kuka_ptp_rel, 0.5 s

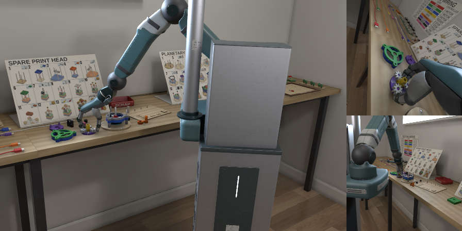R joints -80 40 108 -5 0, 143 575 22, 0 0 -100, 17 98 0, 45, tips 15 17 124, 24 78 125, 6 77 125. Torso joints 610. Base. Camera -1191 221 558, 94 1 -33, 2 -100 4

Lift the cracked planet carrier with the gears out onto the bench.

GRIP(61.1)
SET_thumb({thumb_x -0.7, thumb_y -16.3, thumb_z 0.8})
SET_index({index_x -0.2, index_y 13.2, index_z 0.4})
SET_middle({middle_x 0.6, middle_y 12.1, middle_z 0.5})
